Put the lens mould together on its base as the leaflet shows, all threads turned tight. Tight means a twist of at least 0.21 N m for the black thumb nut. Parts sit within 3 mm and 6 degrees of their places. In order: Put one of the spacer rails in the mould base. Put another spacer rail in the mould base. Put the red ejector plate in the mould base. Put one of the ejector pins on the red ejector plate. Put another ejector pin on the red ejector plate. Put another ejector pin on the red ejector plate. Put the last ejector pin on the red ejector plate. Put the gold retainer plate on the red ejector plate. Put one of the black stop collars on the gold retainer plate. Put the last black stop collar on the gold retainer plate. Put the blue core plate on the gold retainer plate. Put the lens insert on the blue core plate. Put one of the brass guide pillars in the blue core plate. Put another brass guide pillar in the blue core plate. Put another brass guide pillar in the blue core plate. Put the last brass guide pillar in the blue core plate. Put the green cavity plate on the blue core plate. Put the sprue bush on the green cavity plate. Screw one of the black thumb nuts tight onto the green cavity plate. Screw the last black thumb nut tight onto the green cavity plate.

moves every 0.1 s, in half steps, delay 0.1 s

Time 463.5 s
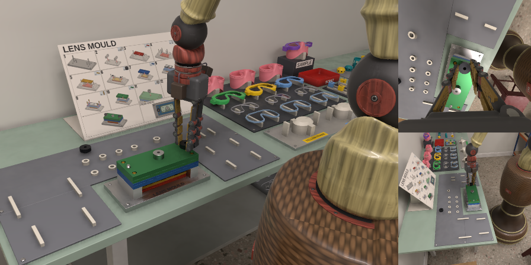C528 R494626467499600500570501429030e534470423

R502496499500608500500
R502496499500610500500
R502496499500610500500
R502496499500608500500
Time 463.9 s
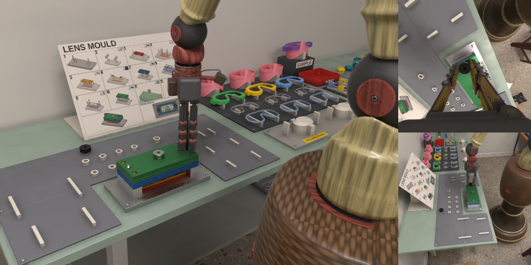C528 R494626467500600501506501400030e534470423

R502496499500608500500
R502496499500610500500
R502496499500610500500
R502496499500608500500
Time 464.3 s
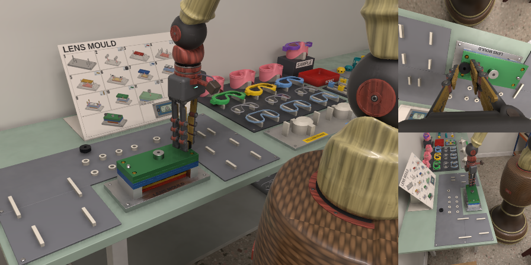C528 R494626467500600500431500428030e534470423

R502496499500608500500
R502496499500610500500
R502496499500610500500
R502496499500608500500
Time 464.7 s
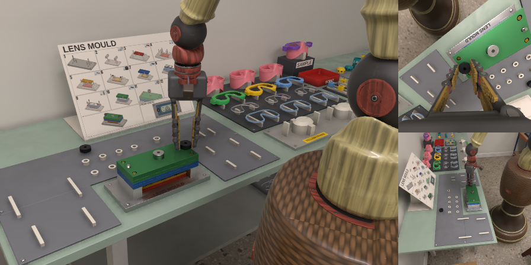C528 R494626467500600500400500502030e534470423

R502496499500608500500
R502496499500608500500
R502496499500610500500
R502496499500610500500
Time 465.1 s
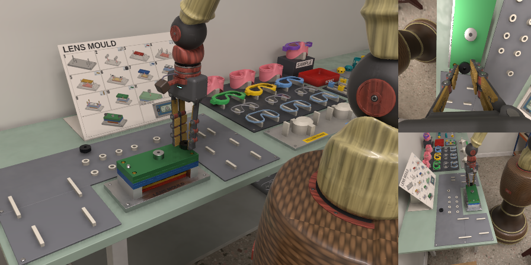C528 R494626467500600500433500574030e534471423

R502496499500608500500
R502496499500608500500
R502496499500610500500
R502496499500602500500
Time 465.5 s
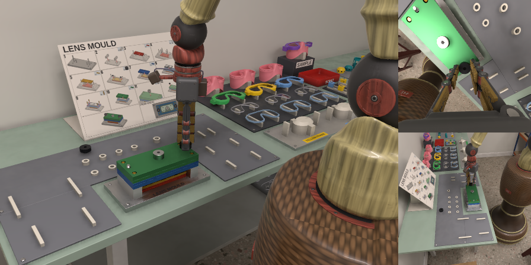C528 R494626467500600500519500598030e534471423

R502496499500562500500
R502496499500522500500
hold
hold
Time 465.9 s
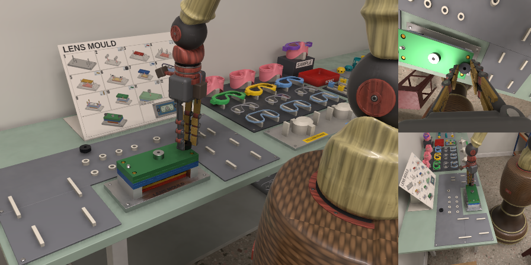C528 R494626467499600500555500584030e534471423

R502496499500500500510
R502496499500500500509
hold
hold
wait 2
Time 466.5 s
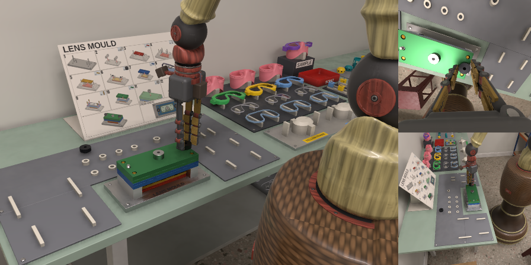C528 R494626467499600500555500584039e534470423

R501498497500492500500
R501498497500456500500
R501496497500418500500
R501496497500402500500
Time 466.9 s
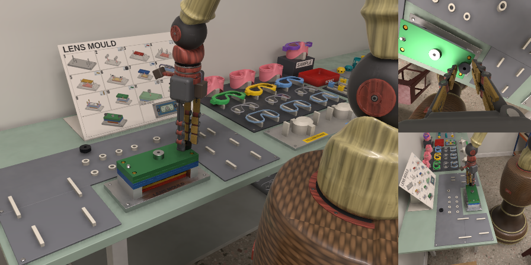C528 R494626467500600500535500594039e534471423

R501496497500398500500
R504498498500398500500
R502498499500398500500
R502496499500398500500
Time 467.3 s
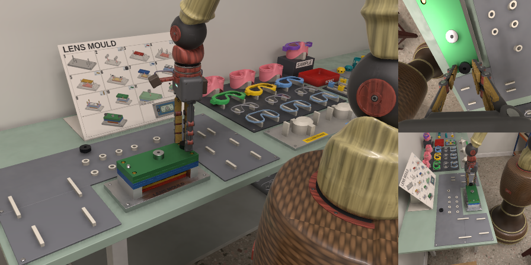C528 R494626467500600500460500592039e534471423

R501496497500396500500
R501496497500396500500
R502498499498398501500
R502498499498398501500
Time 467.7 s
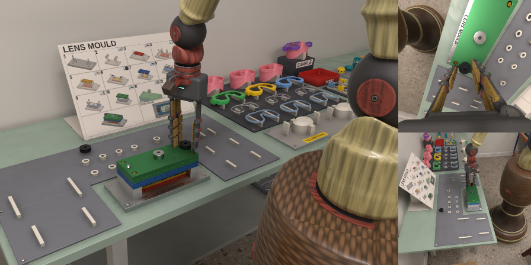C528 R494626467500600500407500537039e534471423

R502498499500398500500
R502496499501398502500
R501496497501398502500
R501496497500398500500
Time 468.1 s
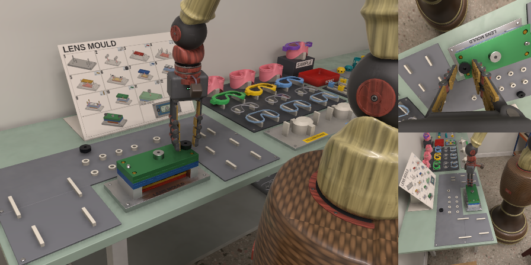C528 R494626467499600500408499461039e534471423

R502496499500396500500
R500498500500396500500
R502498499500398500500
R501496497500398500500
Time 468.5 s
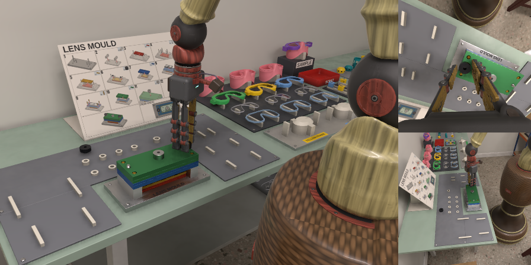C528 R494626467500600500462500408039e534471423

R501496497501398502500
R501496497501398502500
R502498499500404500500
R502496499502440499500
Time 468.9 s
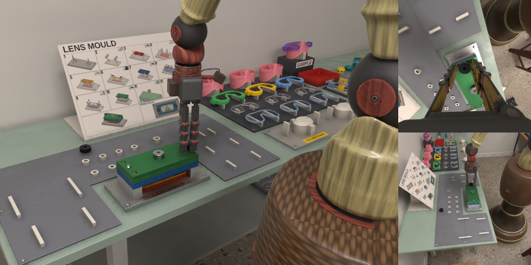C528 R494626467499600500537500407039e534471423

hold
R501496497500498500500
R501498497500500500477
hold
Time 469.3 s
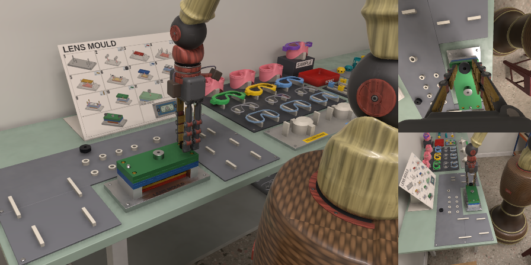C528 R494626467500600500552500415039e534471423

hold
hold
hold
hold
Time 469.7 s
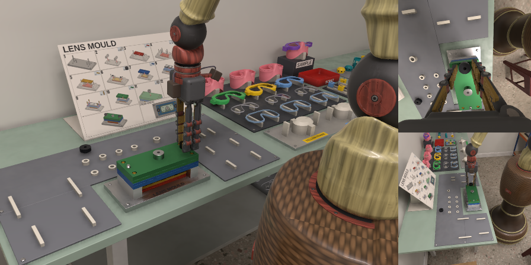C528 R494626467500600500552500415035e534471423

hold
hold
hold
hold
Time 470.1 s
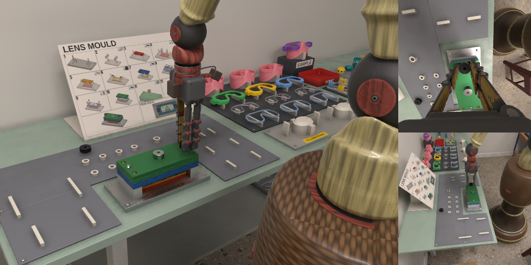C528 R494626467500600500552500415030e534471423

R502496499500506500500
R502496499500542500500
R502496499500580500500
R502496499500598500500
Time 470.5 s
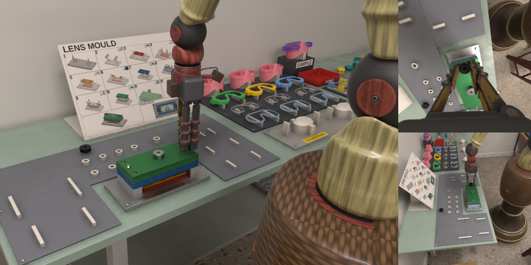C528 R494626467500600500533500406030e534471423

R502496499500602500500
R502496499500602500500
R502496499500600500500
R502496499500600500500
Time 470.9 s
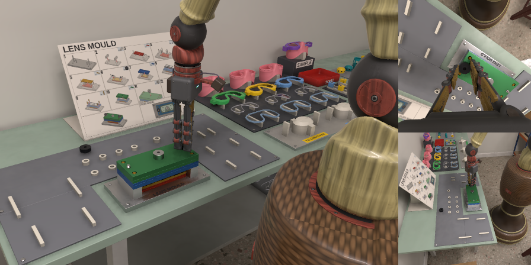C528 R494626467500600500458500409030e534471423

R502496499500602500500
R502496499500602500500
R502496499500602500500
R502496499500602500500
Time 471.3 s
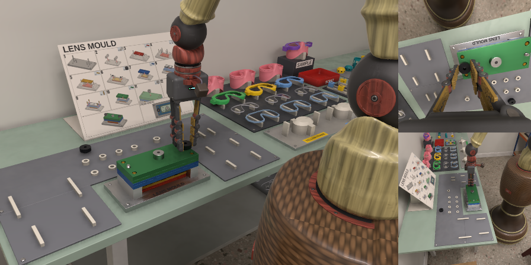C528 R494626467500600500407500463030e534471423

R502496499500600500500
R502496499500600500500
R502496499500602500500
R502496499500602500500
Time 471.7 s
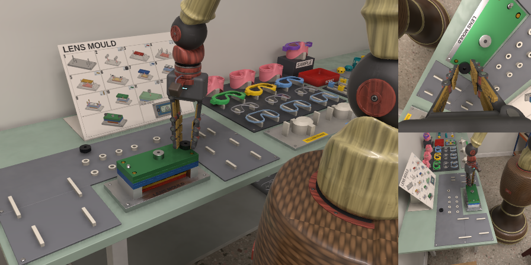C528 R494626467499600500407500537030e534471423

R502496499502604499500
R502496499502606499500
R502496499500598500500
R502496499500562500500
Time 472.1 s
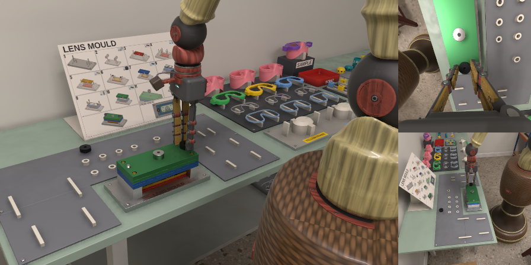C528 R494626467500600500458500591031e534471423

hold
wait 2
R502498499500502500516
hold
hold
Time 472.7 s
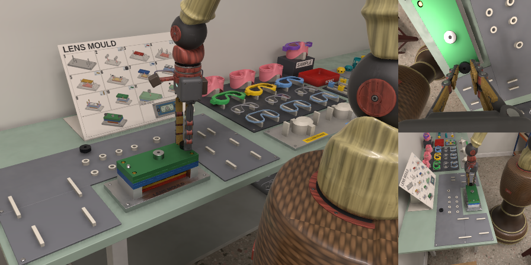C528 R494626467500600500474500597030e534471423

hold
hold
R501496497
hold
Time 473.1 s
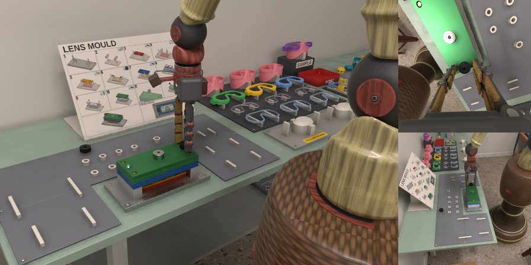C528 R494626467500600500475500597046e534471423

hold
hold
hold
R494478501501492502500
R482462504501478502497
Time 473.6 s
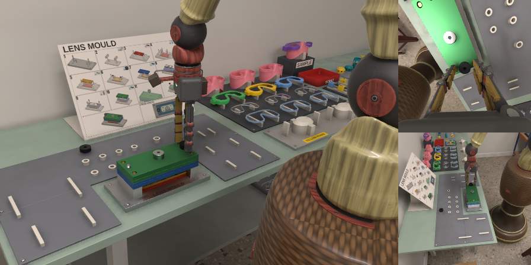C528 R494626467500600500474500597046e534471423

R463468512500454500497
R449488514499434498500
R438502520500424500500
R438506520501422502500
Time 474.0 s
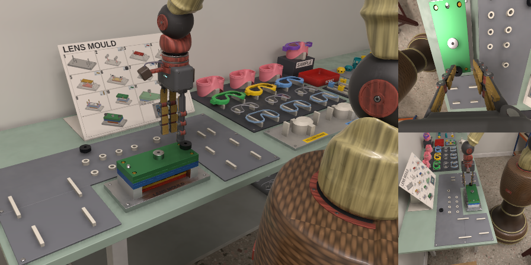C528 R485621470500600500440500580045e532470422

R442508518501422502500
R442508518499422503500
R441510516499422503500
R444514517501422502500
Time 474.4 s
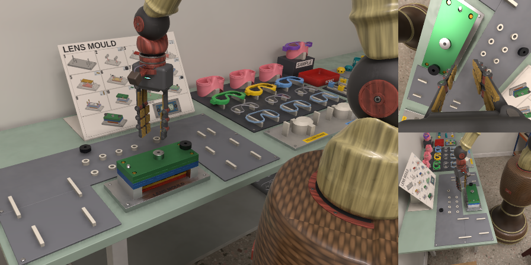C528 R471623474500600499405500532043e524476426

R444514517501422502500
R442514518501422502500
R442512518501422502500
R444514517501422502500
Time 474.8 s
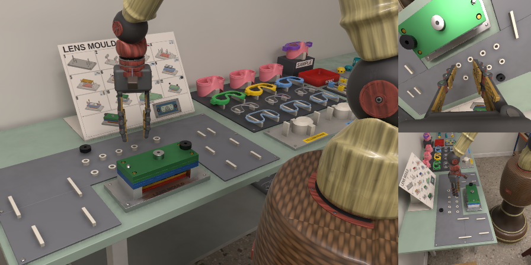C528 R458627479500600499404500473043e515483430

R442514518501422502500
R442514518501422502500
R442514518501422502500
R442512518501422502500
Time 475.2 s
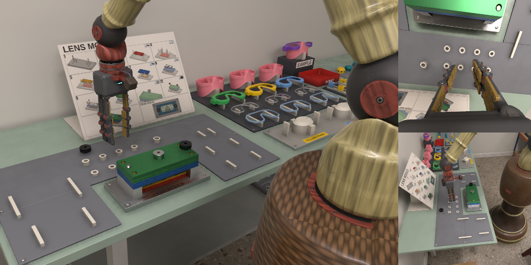C528 R445631483500600499435500424043e507491433

R443512515501420502500
R444514517501420502500
R442514518501422502500
R444514517501424502500
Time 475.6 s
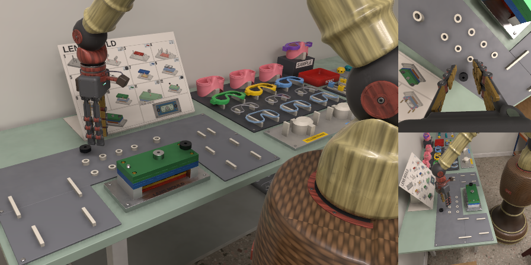C528 R432635487501600500490500401043e500500436

R449516514501432502500
R461516511501446502500
R479510506501468502500
hold
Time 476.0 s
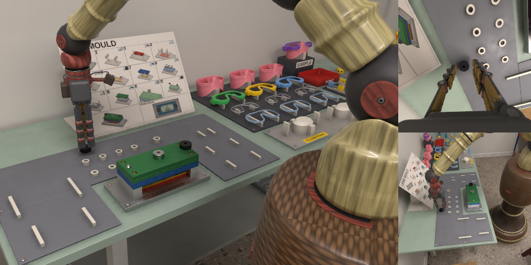C528 R421639490501600500535500406043e493511438

hold
hold
R501510497
R499522498
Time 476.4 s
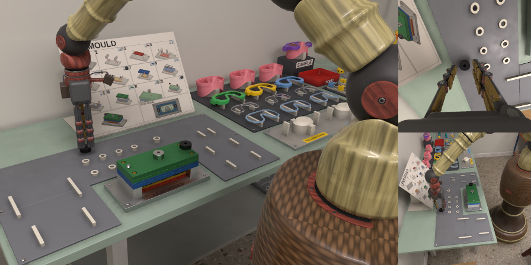C528 R421639490500600500537500407043e493511439

R501526497
R502518499
R502506499
hold
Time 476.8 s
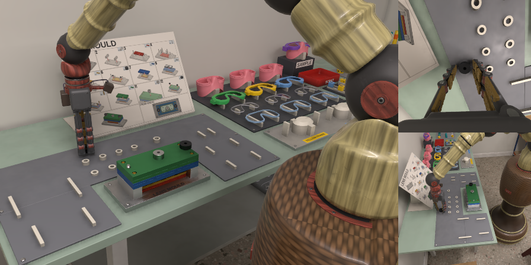C528 R421645490500600500537500407043e491515439

R501496497501500502474
hold
hold
hold
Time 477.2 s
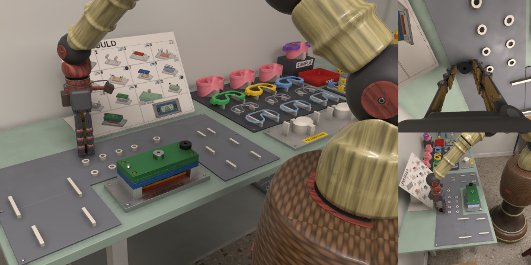C528 R421645490499600500537501407043e492515439

hold
hold
hold
hold
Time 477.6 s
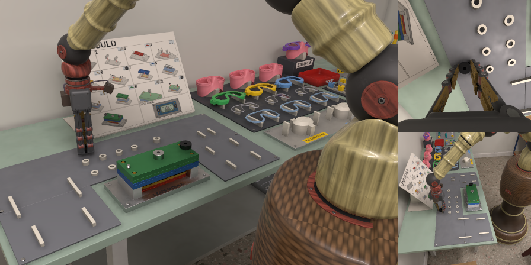C528 R421645490499600500537501407030e492515439

hold
hold
hold
hold
R510474488500488500500
